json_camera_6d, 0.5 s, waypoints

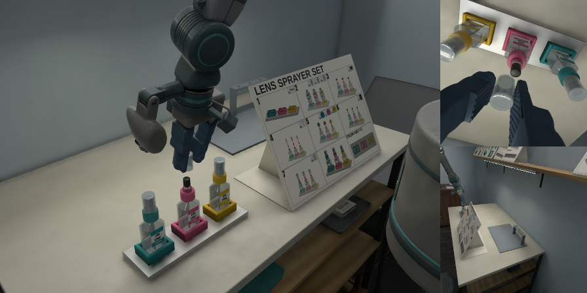R -72 30 688, -18 76 63, -70 35 -63, 22. Base. Camera 532, -1 -88 -48
{"arm": {"position": [-0.072, 0.030, 0.688], "rotation": [0.693, 0.550, -0.465, -0.697, 0.349, -0.626], "gripper": 0.022}, "base": [0.000, 0.000, 0.000]}

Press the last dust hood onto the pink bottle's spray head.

{"arm": {"position": [-0.071, 0.035, 0.673], "rotation": [0.694, 0.545, -0.470, -0.697, 0.346, -0.628], "gripper": 0.013}, "base": [0.000, 0.000, 0.000]}
